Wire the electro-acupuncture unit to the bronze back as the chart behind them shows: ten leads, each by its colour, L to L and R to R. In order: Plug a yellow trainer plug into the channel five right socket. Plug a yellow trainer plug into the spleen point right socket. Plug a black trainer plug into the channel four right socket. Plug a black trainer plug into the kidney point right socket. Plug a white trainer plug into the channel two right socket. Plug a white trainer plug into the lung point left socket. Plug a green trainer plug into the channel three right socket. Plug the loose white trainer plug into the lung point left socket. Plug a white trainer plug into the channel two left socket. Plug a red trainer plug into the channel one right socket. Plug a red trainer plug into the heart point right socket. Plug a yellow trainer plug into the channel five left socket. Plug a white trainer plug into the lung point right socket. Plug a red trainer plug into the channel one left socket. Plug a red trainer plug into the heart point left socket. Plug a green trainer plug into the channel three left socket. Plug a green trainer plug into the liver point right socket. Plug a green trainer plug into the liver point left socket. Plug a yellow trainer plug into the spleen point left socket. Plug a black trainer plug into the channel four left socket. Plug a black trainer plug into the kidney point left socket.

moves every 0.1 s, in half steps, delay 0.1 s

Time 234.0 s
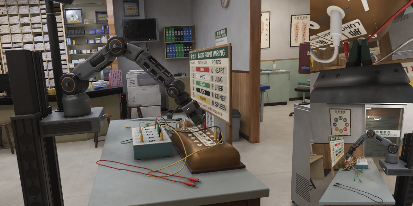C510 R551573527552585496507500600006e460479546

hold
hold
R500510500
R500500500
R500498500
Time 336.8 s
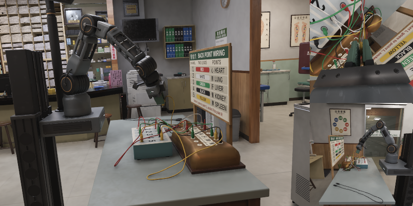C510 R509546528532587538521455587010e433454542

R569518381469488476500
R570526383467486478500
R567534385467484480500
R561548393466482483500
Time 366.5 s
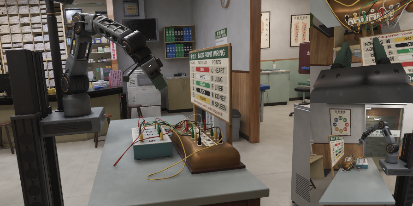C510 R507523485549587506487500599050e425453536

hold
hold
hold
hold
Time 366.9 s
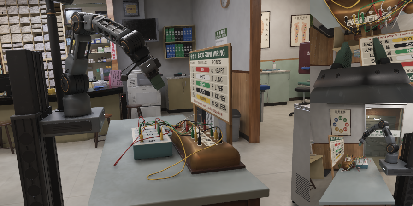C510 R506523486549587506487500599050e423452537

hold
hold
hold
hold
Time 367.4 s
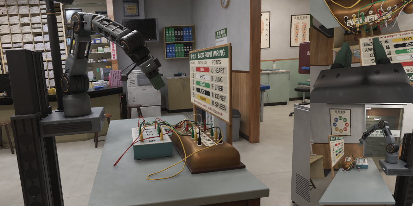C510 R506523486549587507487500599050e423452537

done
